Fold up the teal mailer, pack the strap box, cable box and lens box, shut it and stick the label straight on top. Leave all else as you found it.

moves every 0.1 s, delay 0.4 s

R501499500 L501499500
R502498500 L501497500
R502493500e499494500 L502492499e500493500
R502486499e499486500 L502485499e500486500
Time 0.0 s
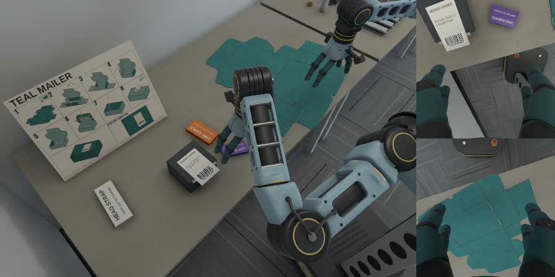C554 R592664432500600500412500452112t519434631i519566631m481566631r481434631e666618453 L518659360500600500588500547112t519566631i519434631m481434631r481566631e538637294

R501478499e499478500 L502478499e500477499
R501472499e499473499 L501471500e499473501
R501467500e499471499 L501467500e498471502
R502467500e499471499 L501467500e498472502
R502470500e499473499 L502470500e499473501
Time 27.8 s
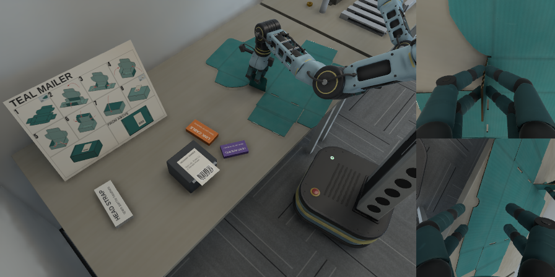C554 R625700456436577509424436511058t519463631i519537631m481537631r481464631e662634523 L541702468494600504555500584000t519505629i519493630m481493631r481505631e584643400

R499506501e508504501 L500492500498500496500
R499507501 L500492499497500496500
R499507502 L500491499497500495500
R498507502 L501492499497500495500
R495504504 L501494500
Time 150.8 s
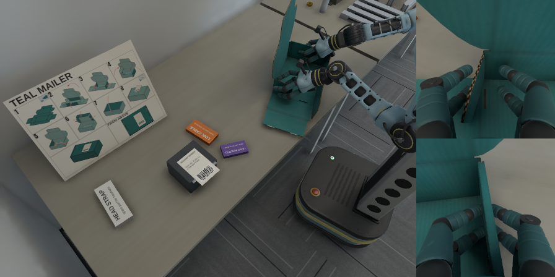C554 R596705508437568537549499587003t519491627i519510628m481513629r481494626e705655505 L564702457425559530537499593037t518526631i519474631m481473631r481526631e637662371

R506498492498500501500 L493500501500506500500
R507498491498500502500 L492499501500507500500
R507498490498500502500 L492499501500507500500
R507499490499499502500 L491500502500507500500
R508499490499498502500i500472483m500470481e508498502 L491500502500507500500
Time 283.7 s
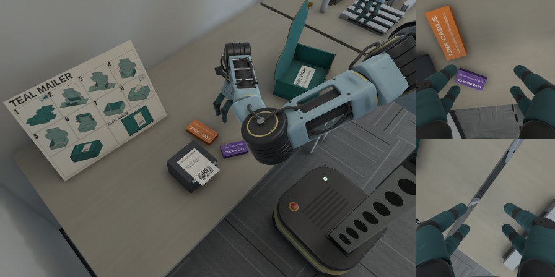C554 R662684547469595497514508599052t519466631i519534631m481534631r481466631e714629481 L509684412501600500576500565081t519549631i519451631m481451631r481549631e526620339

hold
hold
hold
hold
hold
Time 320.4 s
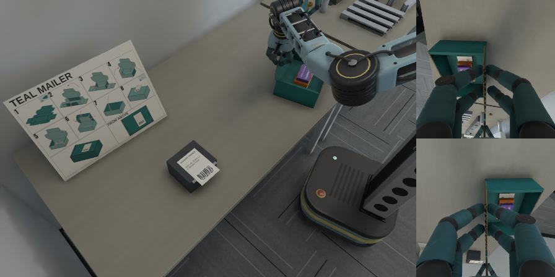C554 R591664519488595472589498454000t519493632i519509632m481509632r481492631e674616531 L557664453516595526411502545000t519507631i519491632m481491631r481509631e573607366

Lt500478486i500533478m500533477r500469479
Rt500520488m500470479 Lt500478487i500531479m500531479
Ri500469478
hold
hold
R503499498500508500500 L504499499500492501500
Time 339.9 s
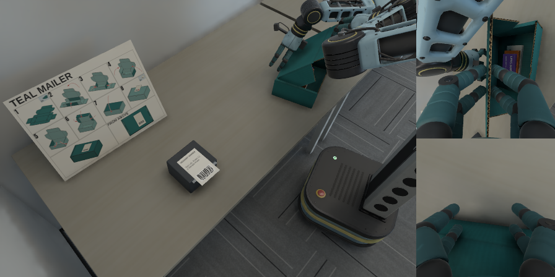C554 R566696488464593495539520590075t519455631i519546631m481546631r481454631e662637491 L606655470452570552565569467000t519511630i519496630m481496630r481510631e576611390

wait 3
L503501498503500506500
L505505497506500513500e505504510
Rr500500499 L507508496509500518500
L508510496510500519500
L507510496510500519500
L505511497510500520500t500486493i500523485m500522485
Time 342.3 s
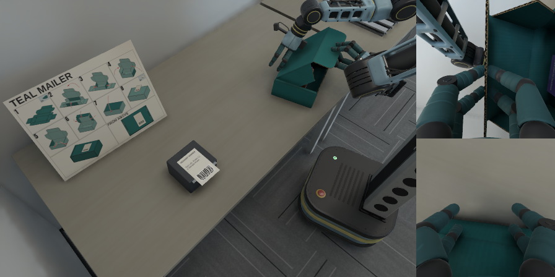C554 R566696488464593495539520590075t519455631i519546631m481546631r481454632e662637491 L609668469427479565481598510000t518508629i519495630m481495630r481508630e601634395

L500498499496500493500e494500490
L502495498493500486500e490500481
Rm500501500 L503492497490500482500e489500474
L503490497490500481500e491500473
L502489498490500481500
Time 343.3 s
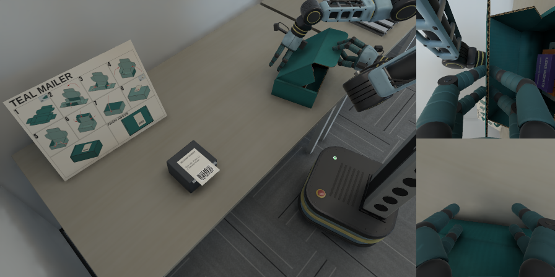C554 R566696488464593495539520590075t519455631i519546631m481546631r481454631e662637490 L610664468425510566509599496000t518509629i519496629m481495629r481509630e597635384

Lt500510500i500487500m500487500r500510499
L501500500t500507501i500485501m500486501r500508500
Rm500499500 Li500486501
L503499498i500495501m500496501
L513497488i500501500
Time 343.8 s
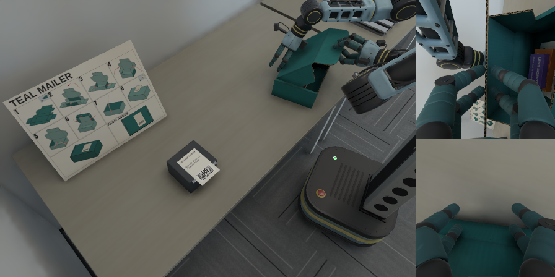C554 R566696488464593495539520590075t519455631i519546631m481546631r481454632e662637490 L610664468426516565515599493010t518515630i519489630m481489630r481514631e596634383

Rr500500499 L524495479m500501500e512510485
Rr500501499 L522495481i500502500m500501500e513510485
L513497489500500500500
Rm500501500
hold
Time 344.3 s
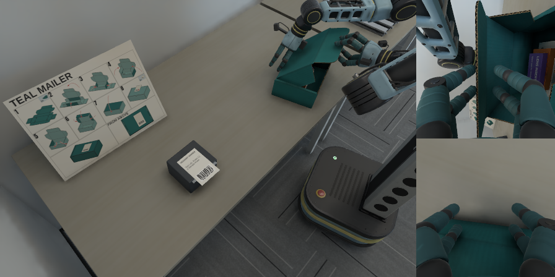C554 R566696488464593495539520590075t519455631i519546631m481545631r481454631e662637490 L613663465426516566515599492024t518519631i519479631m481480631r481519631e598635381

hold
L506516500496500491500t500498499i500503499m500503499r500497499
L509531500492501482500t500495498i500509497m500509497r500492497
L506538502489501475500t500498500i500504499m500505499r500496499
L500535504488502472500t500497500i500506499m500507498r500495499e494497491
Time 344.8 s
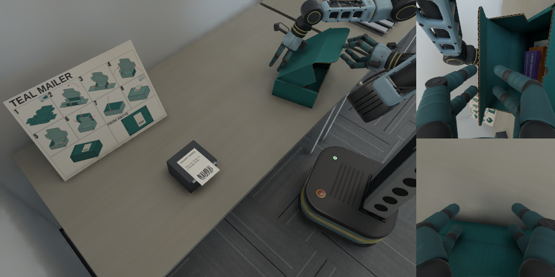C554 R566696488464593495539520590075t519455631i519546631m481546631r481455631e662637490 L616662462426516566515599492023t518519631i519480631m481480631r481519631e600637379

L496527505487502470500t500498500i500504499m500505499r500496500e488493491
Rr500500501 L496518504487502469500t500497499i500504499m500505499e485491491
Rm500499500 L501509501487502469500t500497499i500503499m500504499r500497499e486491491
Rr500499501 L504502499487501470500r500495498e486491493
Rr500499500 L507495497487501469500i500502500m500504500r500491497e486490494
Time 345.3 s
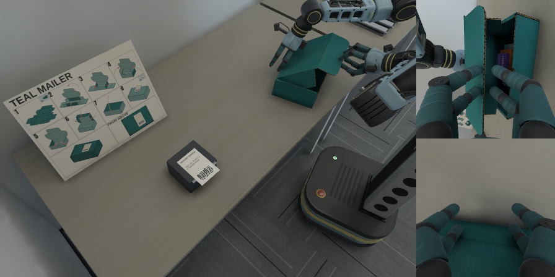C554 R566696488464593495539520590075t519455631i519546631m481546631r481455631e662637490 L618676463438549561546586478012t518515630i519487629m481486629r481513629e600637375

L509488496487501469500t500495499i500503499m500506500r500489496e487490496
L511479494487502469500t500495499i500503499m500507499r500488496e486490496
L510471492487502469500t500495499i500505499m500510498r500487495e486489498
L506461491487502469500t500495498i500506498m500512496r500486494e483487500
L499455492487502469500t500495499i500506498m500513496r500485494
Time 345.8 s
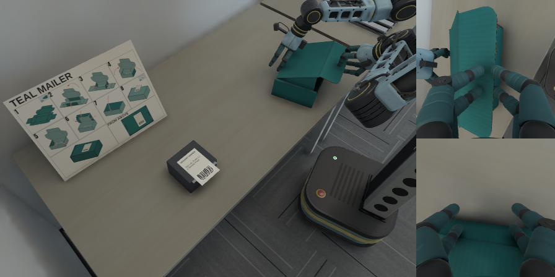C554 R565696488464593495539520590075t519455631i519546631m481546631r481454631e662637491 L620678462468581549577552463007t519514630i519491628m481486629r481517631e594633372

L489454498487502470500t500495499i500505498m500509497r500490496
L483458503488502471500t500495498i500506497m500508497r500492497
L486471505491501479500t500494498i500508497m500510496r500490496
L493484503t500501502i500497504m500498503r500502503
L499494501t500501503
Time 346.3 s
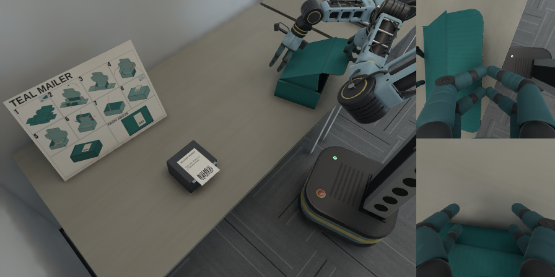C554 R566696488464593495539520590075t519455631i519546631m481545631r481454631e662637490 L622663459510594532589506456000t519508629i519495627m481494628r481506628e588628373

Lt500499502i500499503m500499503r500500503
Lt500496501i500502501m500502501r500497501
Lt500497500i500502500r500497500
Lt500491496i500513494m500512494r500488494
Lt500488494i500518491m500517491r500483491
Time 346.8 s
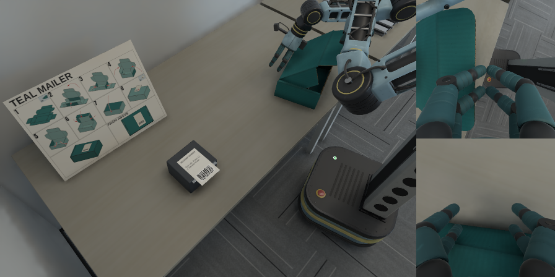C554 R566696488464593495539520590075t519455631i519546631m481545631r481454631e662637490 L619655460528593525588486455000t519508631i519493631m481492631r481508631e585626375

Lt500495498i500508497m500507497r500493497
Lt500497499i500506498m500505499r500495499
L501499499i500505498m500504499r500496499
L501499499500501500500m500504498r500496498
Lt500497498
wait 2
Lt500497499i500505498
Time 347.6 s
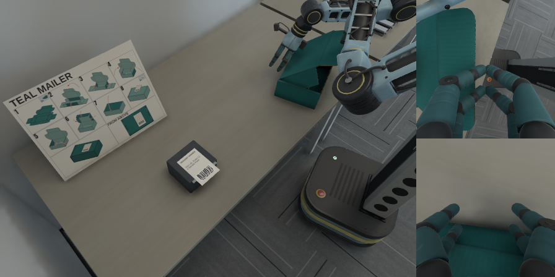C554 R566696488464593495539520590075t519455631i519546631m481545631r481454631e662637490 L619655460527593525588486455000t519506631i519494631m481494631r481506631e585626375

Li500504498
L501501499
R502499499 L507507495500500501500
R503499497 L514515491501500502500
L513515492t500498499r500496498
L507511497m500504498
R502499499 L500507501
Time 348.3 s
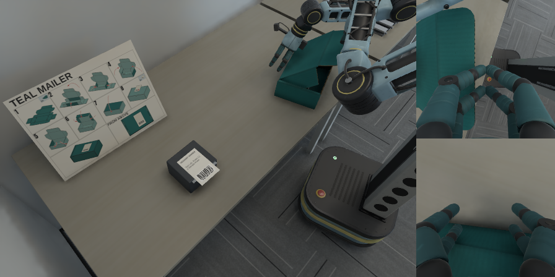C554 R566696488464593495539520590075t519455631i519546631m481545631r481454631e662637490 L619656459527593524588486455000t519507631i519494631m481494631r481506631e586626375

L498506503500500501500i500504498
L499509502502500504500
L501515500504500508500
L502520499505500510500r500496498
L502522499506500511500
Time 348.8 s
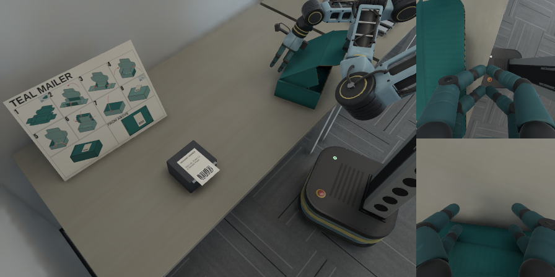C554 R566696487464593495539520590075t519455631i519546631m481545631r481454631e663638490 L621661458526593525588488454000t519507631i519494631m481494631r481506631e587628373

L501521500506500511500m500503498
R501500500 L499520501505500510500m500502499r500496498
L498519501504500509500m500502499
Rm500501500 L498519501504500508500r500496498
Rr500501500 L498514500503500506500i500503498r500496498
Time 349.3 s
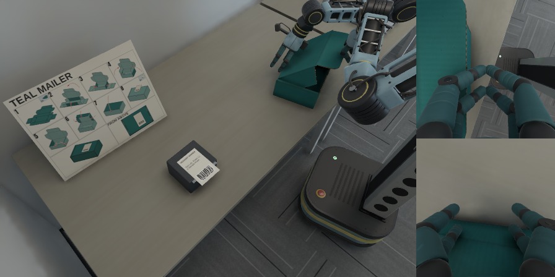C554 R567696487464593495539520590075t519455631i519546631m481545631r481454631e663638490 L621669458513594532589503454000t519507631i519494631m481495630r481507631e589629370

L499507500m500501499
hold
Lr500496498
Rr500501499
Lt500498499
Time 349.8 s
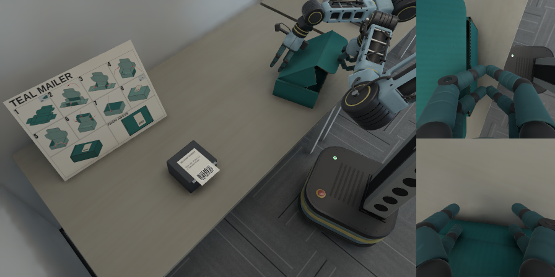C554 R567696487464593495539520590075t519455631i519546631m481546631r481454631e663638490 L620675459503593537588515455000t519507631i519494631m481495630r481508631e591631368

L498503501501500501500r500497499
L494508504502500503500
L491513507503500505500
L489515509504501507500m500499500r500496498
Rr500499501 L488515509504501507500r500496498
Rm500499500 L488514508503501506500
L487513507503500505500
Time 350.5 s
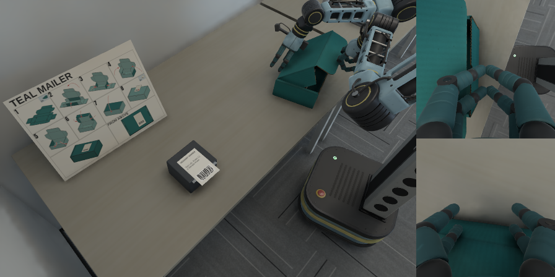C554 R567696487464593495539520590075t519455631i519546631m481546631r481455630e663638490 L619677459500593538588518455000t519507631i519494630m481496629r481509631e592631368

L487512507503500505500
L490511507502500503500
L496508507499500498500e496498507
L501505506496500493500
L504504507495500490500
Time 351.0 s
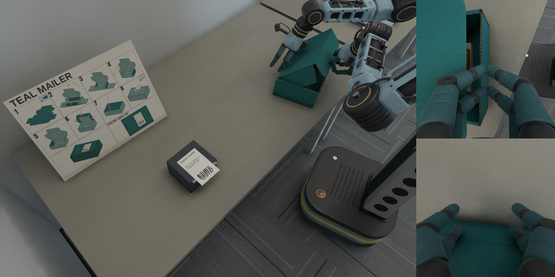C554 R567696487464593495539520590075t519455631i519546631m481546631r481454631e663638490 L614683463492590542585528456000t519507631i519494630m481495629r481508630e593632368

Rm500499500 L506505505495500489500
L506506502495501489500
L506508499495501489500
L507509498495501490500t500499499
Rr500499499 L507509497495500491500m500501500
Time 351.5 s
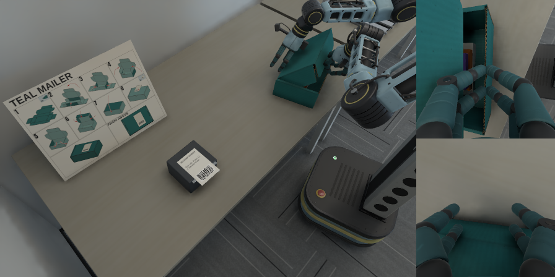C554 R567696487464593495539520590075t519455631i519546631m481546631r481454631e663638490 L612686466497592540587522456000t519507631i519493630m481494629r481508630e592631371

L507510497496500493500
L506510497497500494500t500498499
L505510497498500495500m500502499
L505510497498500496500r500496499
L505511498
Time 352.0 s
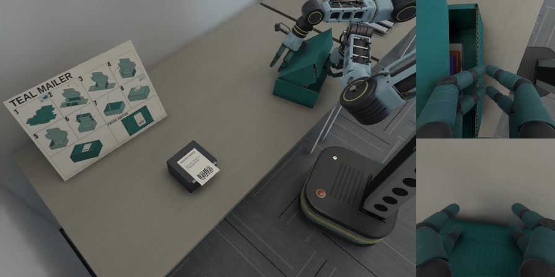C554 R567696487464593495539520590075t519455631i519546631m481546631r481454631e663638490 L615690465510594533589507454000t519507631i519494630m481494630r481508630e592632373

Rr500499500 L506511498
L506511497
L505509497
hold
Rr500500501
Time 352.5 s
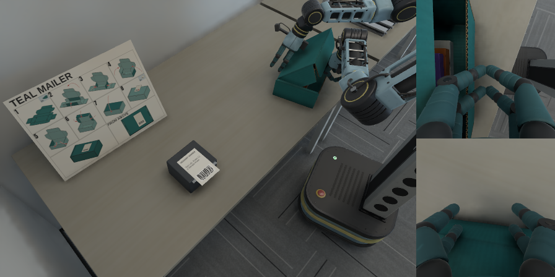C554 R567696487464593495539520590075t519455631i519546631m481546631r481454631e663638490 L617695464515594530589500454000t519507630i519494630m481494630r481507630e594633373

hold
L501500500
hold
L501500500500500499500
R503496501502501497500 L501498500498500496500m500503499
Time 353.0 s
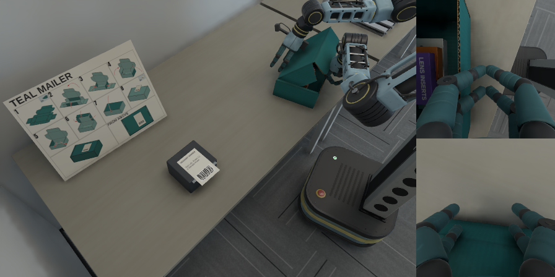C554 R567696487464593495539520590075t519455631i519546631m481545631r481454631e663638490 L618697463515594530589500454000t519507630i519494630m481494630r481507630e594634373

R504492504504502494500 L502496499496500492500
R505488506506503492500 L502495499495501490500
R505487506506503491500m500501500 L501495499495501489500
R505488504506503490500r500500499 L501495499495500489500
R504490501505502490500 L501495500495500490500
R506489497502502491500 L501496500496500493500
R510487495499501492500
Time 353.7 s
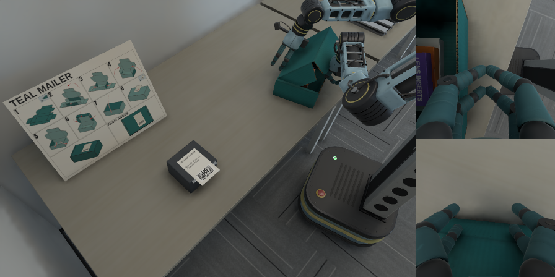C554 R568694489470595500542513590075t519455631i519546631m481545631r481454632e660636490 L619696463523594526589491454000t519507630i519494630m481494630r481507630e594633374

R512486494498500493500
R513487494497500494500
R512489494497500494500
R511490494497500494500m500499500
R511492494498500495500r500501501
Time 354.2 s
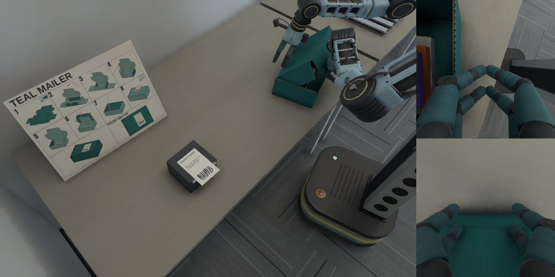C554 R570689489483598504546504589075t519455631i519546631m481546631r481454631e657634490 L620695463533592522587480455000t519507630i519494630m481494630r481507630e593633376

R511494495498500495500 L500500500500500500500r500496499
R511495495498500496500 L500500500501500501500
R510496495498500496500
R510498495498500496500 L500501500502500503500r500496498
R508502495498499496500 L499503500502500505500
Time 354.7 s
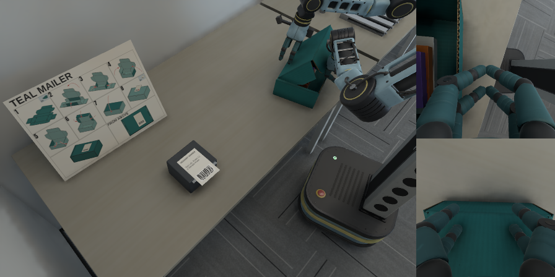C554 R575684486491600501546503589075t519455631i519546631m481546631r481454631e657634489 L620695463533592521587480455000t519507630i519494630m481494630r481507630e593633376

R507504496498499496500 L499504501503501507500r500496498
R507505496r500501500 L498505501503501507500
R507505497
L499503501501500502500m500498501
Lr500494497
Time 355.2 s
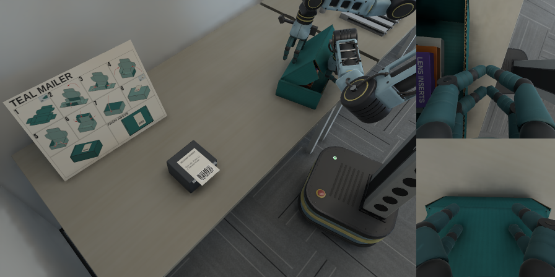C554 R578683485496600498546504589075t519455631i519546631m481546631r481454631e656634489 L620695463528593524588485455000t519507630i519494630m481497629r481508631e594633375

hold
L498502501500501499500m500496501
Rm500499501 Lr500494498
hold
R506502498499500498500 L500503499500501499500r500494498
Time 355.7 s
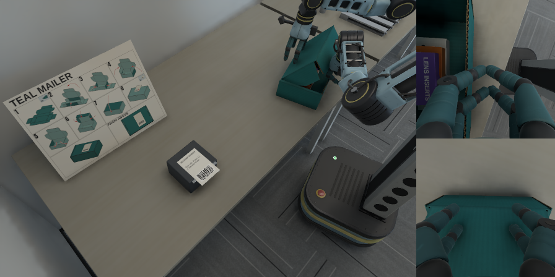C554 R578683484497600497546504589075t519455631i519546631m481546631r481455631e656634489 L620696463522594527589492455000t519507630i519494630m481499628r481511631e594633374

R505496498499502499500 L502504495501503501500m500495502e497498497
R502494499500502500500r500499500 L507504491501503502500e498498493
R495498503502502503500r500499500 L514502487
R488503507503501506500 L521500486r500495498
R483508509504500508500 L524497486500501499500
R484511509503499510500 L521491488
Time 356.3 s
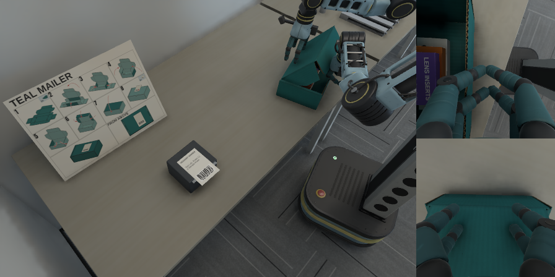C554 R579682484498600497548503588075t519455631i519546631m481546631r481455631e657634489 L620696462520594528588495453000t519507630i519494630m481497628r481510631e594633373

R485515508500499515500m500501499 L515479491
R487518506498498519500 L509468493
R488519505497497522500 L505462495m500502500
R490518504497497520500 L501460496500500501500r500497499
R493515502e514507504 L494461498502500503500
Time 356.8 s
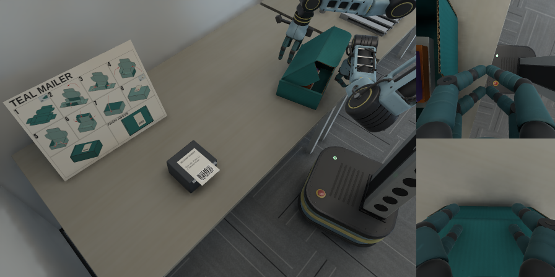C554 R573686487487599501547506588075t519455631i519546631m481545632r481454631e657634489 L628694456520594528587495452000t519507630i519494630m481494629r481507630e595634368

R496512501e506502503 L489463499503500505500m500502499e486489500
R498510499 L485463500503500507500r500497499
R499507499 L486469500503500506500
R500504499500500501500 L492480500502500504500
hold
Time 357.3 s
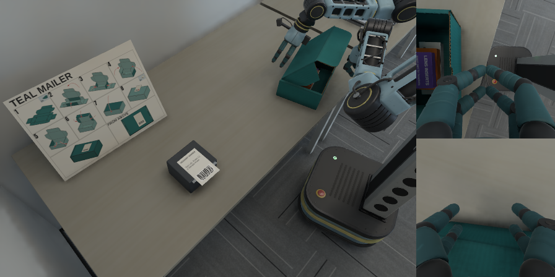C554 R568693489465594497542519589075t519455631i519546631m481546631r481454631e664638491 L627677455518594530588499452000t519507630i519494630m481494630r481507630e591631367

Lm500503499
Lr500496499
hold
L500499501
R505501499 L497491505498500498500
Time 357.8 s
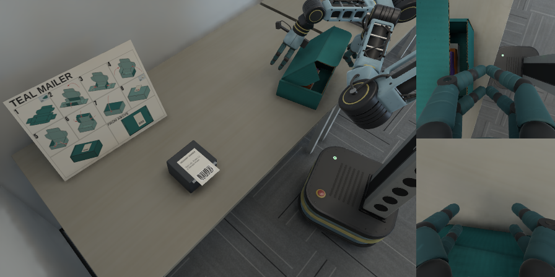C554 R567695489464593497542520589075t519455631i519546631m481546631r481454631e664638490 L624669455512594532588505452000t519507630i519494630m481494629r481507630e588628367

R509502499 L493482510497501495500
R510502498 L492484511
R508502498 L494492509
R506502498500501500500 L496501505500500500500
R506502497 L496505504501500502500
L498511502503500505500
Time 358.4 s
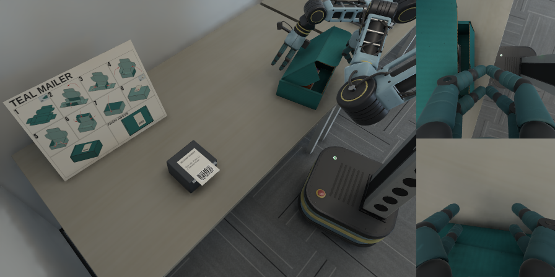C554 R569696488464593496542520589075t519455631i519546631m481546631r481454631e666639490 L622665457516594530587500451000t519507630i519494630m481494630r481507631e587627371

L500519501505500509500
L501524500507499512500
L502527499507500513500
L500525500507500512500
Rm500500501 L498524500506500511500
